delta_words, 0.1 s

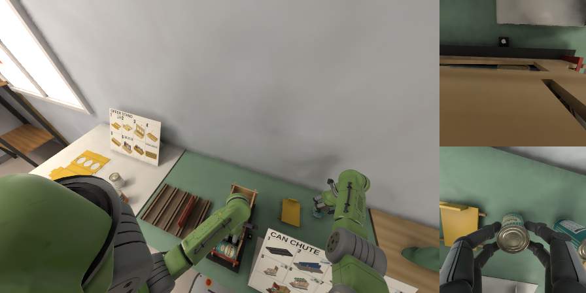R 516 791 322, 0 100 0, 99 0 -12, 37, tips 18 -26 147, 18 27 146, -18 27 147, -18 -26 146. L 61 788 221, 0 100 0, -37 0 -93, 47, tips 19 31 146, 18 -31 146, -18 -32 146, -18 31 146. Base. Camera 867, 0 73 69, 100 0 0

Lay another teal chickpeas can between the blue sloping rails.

R up 4 close 15t500514496i500481495m500480494r500518494 L left 1 down 1 tipaway 0 close 15t500484496i500523494m500523494r500477494 B500500500
